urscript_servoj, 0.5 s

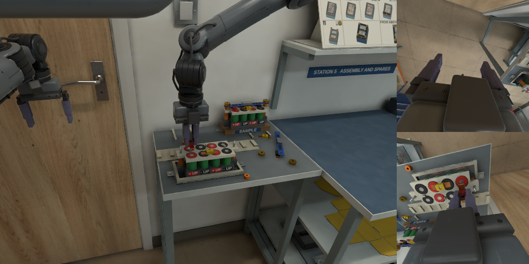R joints 66 54 -114 120 -57 -33 -27, 272 -250 124, 0 0 -100, 7 100 0, 15. L joints 1 -2 -13 106 -5 -107 18, 419 146 174, 0 0 -100, 0 -100 0, 94. Torso joints 583. Base. Camera -325 -77 507, 83 -27 -49, -30 -95 2
servoj([1.1573, 0.9453, -1.9871, 2.1030, -1.0018, -0.5715, -0.4638]) # right
rq_move(213) # right
servoj([0.0109, -0.0269, -0.2260, 1.8492, -0.0842, -1.8668, 0.3066]) # left
rq_move(0) # left
set_torso([0.583])
set_base([0.000, 0.000, 0.0000])

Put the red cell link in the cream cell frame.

servoj([1.1311, 0.9344, -1.9923, 2.0709, -0.9644, -0.5803, -0.4928]) # right
rq_move(254) # right
